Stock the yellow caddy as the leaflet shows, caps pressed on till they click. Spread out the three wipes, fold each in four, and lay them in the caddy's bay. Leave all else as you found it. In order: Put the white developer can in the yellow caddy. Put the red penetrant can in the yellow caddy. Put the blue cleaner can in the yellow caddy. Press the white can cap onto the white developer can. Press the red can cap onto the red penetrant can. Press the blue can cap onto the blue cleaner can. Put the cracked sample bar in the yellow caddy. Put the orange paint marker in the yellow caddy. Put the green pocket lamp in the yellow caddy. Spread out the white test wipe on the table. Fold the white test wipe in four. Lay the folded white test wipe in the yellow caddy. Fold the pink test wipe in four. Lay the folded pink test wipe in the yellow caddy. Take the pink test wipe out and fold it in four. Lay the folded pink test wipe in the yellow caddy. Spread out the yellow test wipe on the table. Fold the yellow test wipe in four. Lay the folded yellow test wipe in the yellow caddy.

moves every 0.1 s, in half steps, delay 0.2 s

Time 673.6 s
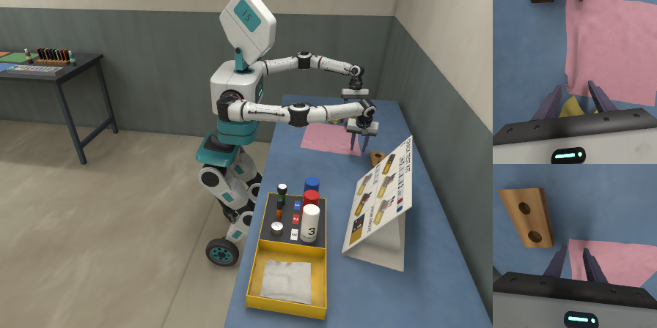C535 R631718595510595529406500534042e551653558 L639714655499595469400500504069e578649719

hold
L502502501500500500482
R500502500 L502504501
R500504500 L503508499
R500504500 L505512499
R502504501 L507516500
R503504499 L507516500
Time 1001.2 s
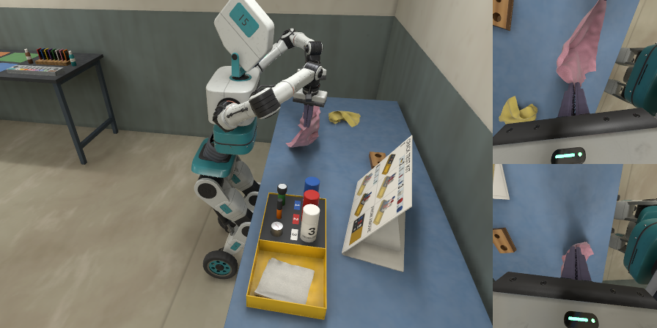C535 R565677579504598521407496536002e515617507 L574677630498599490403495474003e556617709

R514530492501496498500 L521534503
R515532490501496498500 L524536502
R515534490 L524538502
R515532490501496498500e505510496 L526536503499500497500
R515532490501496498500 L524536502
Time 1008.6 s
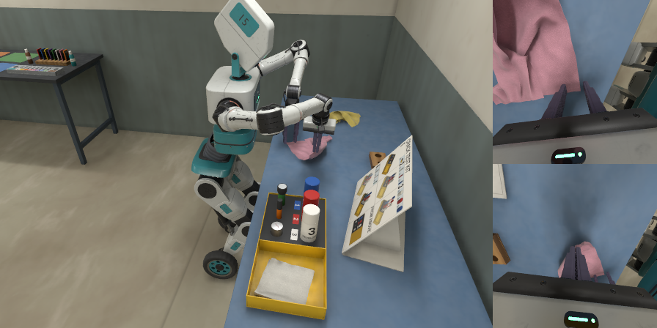C535 R575704571504597524403498525002e519631502 L552720617500600500403500476042e566626686

L500510500
L500512500
L500512500
L500508500
L500504500
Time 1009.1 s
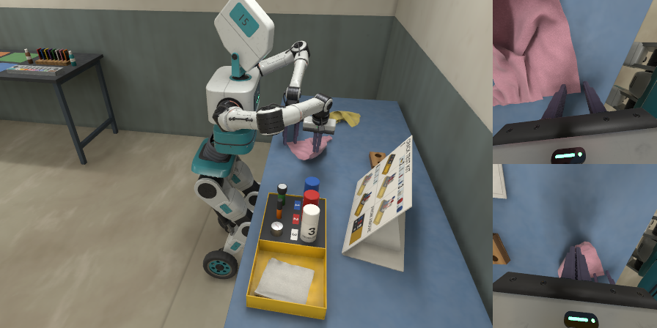C535 R575704571504597524403498525002e519631502 L552723617500600500403500476042e567627685

L500504500
hold
hold
L500504500499500502486
hold
hold
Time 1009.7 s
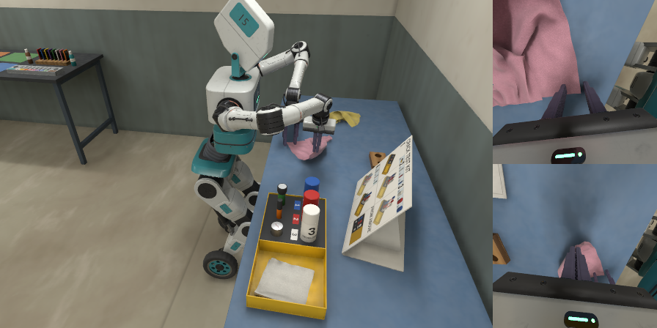C535 R575704571504597524403498525002e519631502 L552724617500600500403500475042e567627685

hold
hold
hold
hold
L499504502500500500497
L499504502500500500509
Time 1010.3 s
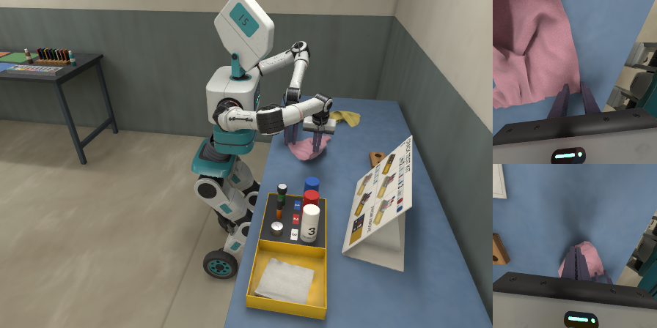C535 R575704571504597524403498525002e519631502 L552723617500600500403500476029e567627685

hold
L497504501501500503490
L498504499501500503490
L500504500499500502490
L499504502500500500495
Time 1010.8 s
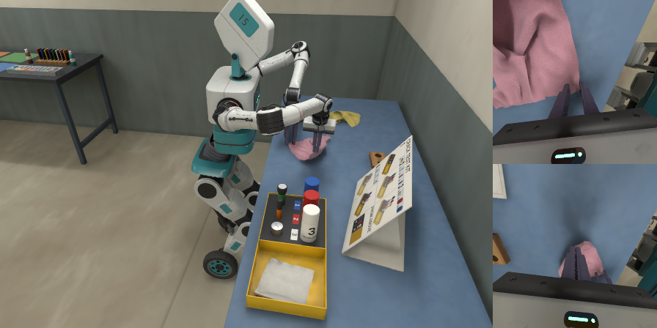C535 R575704571504597524403498525002e519631502 L552723617500600500403500476027e567627685

hold
hold
hold
hold
L499504502499500502493
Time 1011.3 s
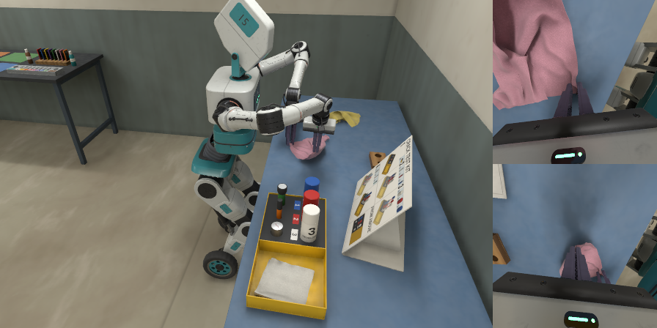C535 R575704571504597524403498525002e519631502 L552724617501600500403501475013e567627685

L499504502499500502493
L499504502502500501495
L499504502502500501495
L499504502500500500495
hold
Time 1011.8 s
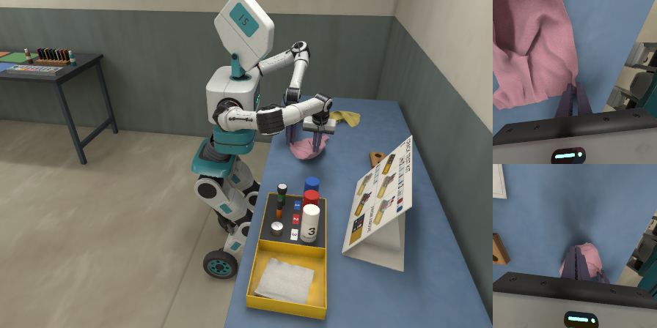C535 R575704571504597524403498525002e519631502 L552723617500600500403500475010e567627685

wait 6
L499502502
L499498502
L499490502
L502482501
L502478501
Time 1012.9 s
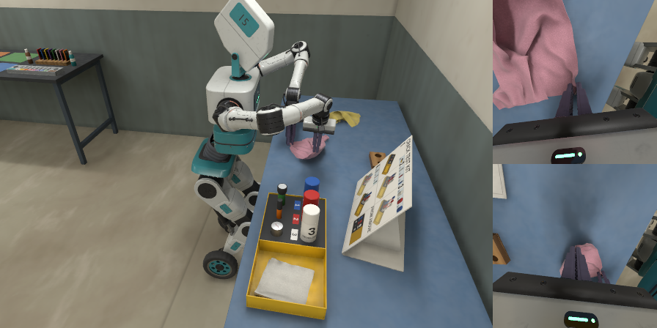C535 R575704571504597524403498525002e519631502 L552723618500600500403500475009e567627685

R497498501500502500500 L502478501499502502500
R495494501499506502500 L502472504499504502500
R491490504498510503500 L506466510500506500500
R484484507495516504500e494478506 L507460516500508500500
R479478508495522504500e492472509 L509456517497510501500
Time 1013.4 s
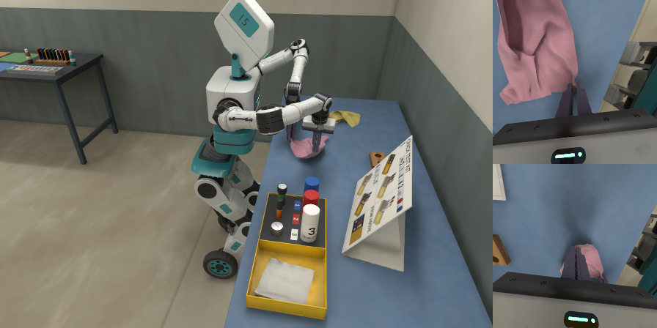C535 R574702571504597523405497530002e519630502 L553715619500600499402500478009e565624689

R476474509494524506500e492472509 L509452519497512501500
R476474509496526507500 L511450520497512501500
R475476511496526507500 L511452520497512501500
R475474511494524506500 L509452519497512501500
R473472510494524506500 L507452520497512501500
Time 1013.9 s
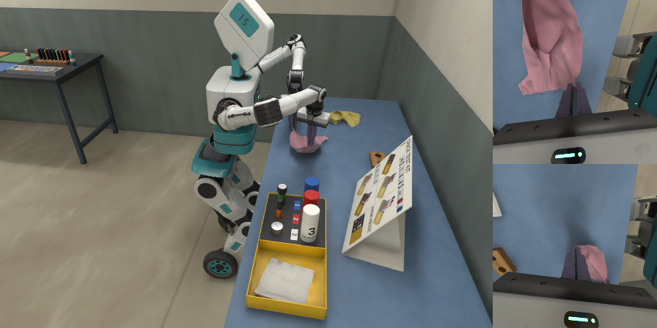C535 R568696574504598518414494551002e517622505 L556702624500600496401499489009e562622700

R473470510494524506500 L507452520500512500500e482486527
R472466509494522506500 L502452520500510500500e481482521
R470462508495520504500 L497452517500510500500
R469458510496520502500 L494454518502510501500
R468458511496518502500 L494454518503510499500
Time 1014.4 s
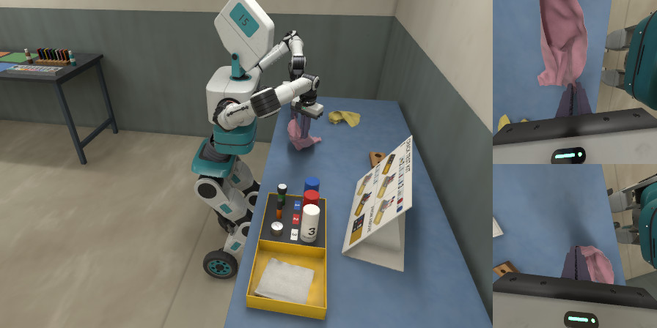C535 R560687576502599511428494569002e514615508 L557688629499600495400499500009e557618708

R469458510495518504500e480470514 L494452518501510498500
R469458510495520504500e478468515 L493452519502508501500
R469456510496520502500 L493454519502508501500
R469458510496518502500 L494454518502510501500
R472458509498516503500 L494454515503508499500
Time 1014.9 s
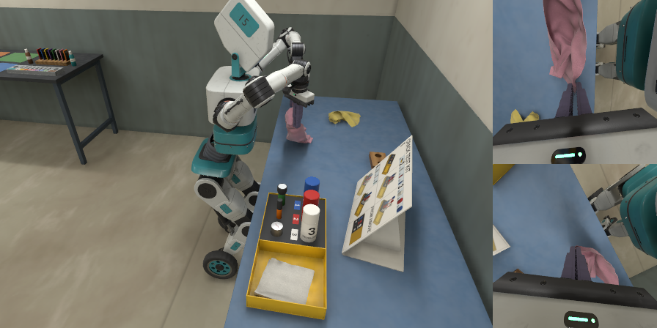C535 R551675579502600507442495581002e508607511 L555675634499600496400499509009e553616712

R475456506498516503500 L493452512501506498500
R479454504498514503500 L492454509500504500500
R484454504498512503500 L493454508500504500500e486482501
R486454504499510502500 L494454506e485480498
R487454502498510499500 L493454505502502501500e489482496
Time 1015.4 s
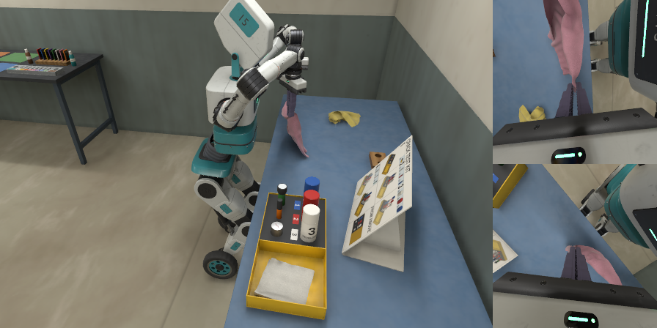C535 R545662581500600505454496589002e504602515 L553662638499600496401500515009e550612713

R487454502497510501500 L493454505e489486496
R488456505499510502500 L494456506500502500500e489486496
R489460503499508502500 L494460506
R490464501499508502500 L494464503500502500500
R495474501500506500500 L496476502
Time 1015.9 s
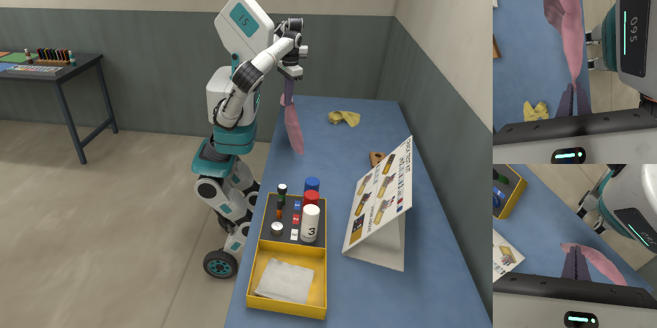C535 R542651582500600504462497592002e501599517 L551651639499600496401500516009e547608712

R497486501500504500500 L499486502
hold
R500500500
hold
hold
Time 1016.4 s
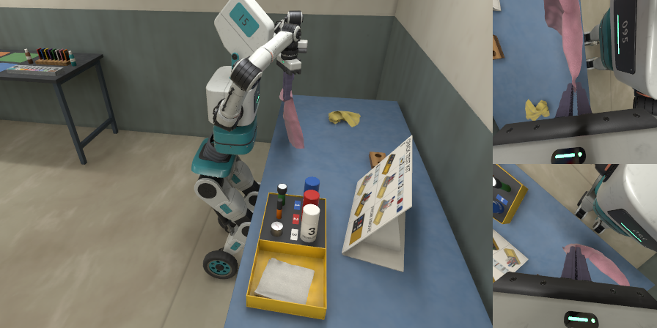C535 R541646582500600504466497594002e499597519 L551646639499600497401500517009e546607711

hold
hold
hold
hold
hold
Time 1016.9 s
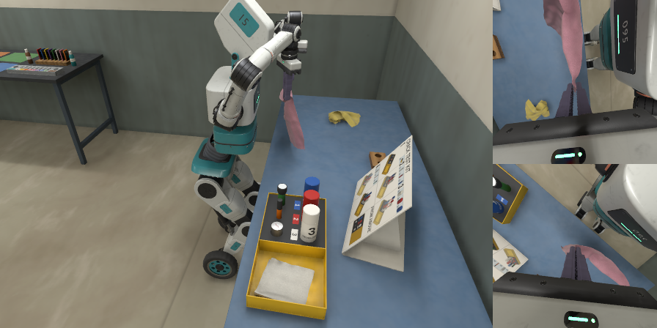C535 R541646582500600504466497594002e500597519 L551646639499600497401500517009e546607711

hold
hold
hold
R503504499500498500500 L503506499
R505512499500496500500e498500499 L506512501
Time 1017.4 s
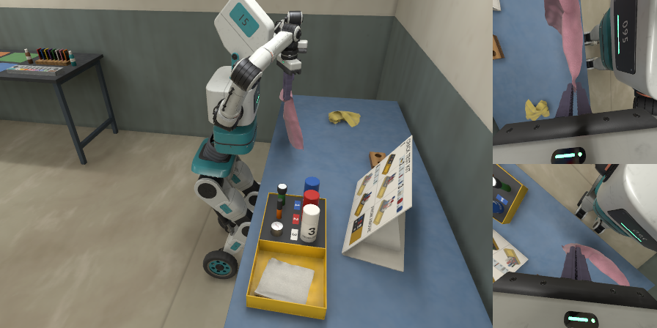C535 R541646582500600504466497594002e500597519 L551646639499600497401500517009e546607711

R512522495500494500500 L511522502
R515530495501492498500 L516530500
R520534493500490500500 L523532500
R526530492498490499500 L527530497
R532526493498492499500 L533526496
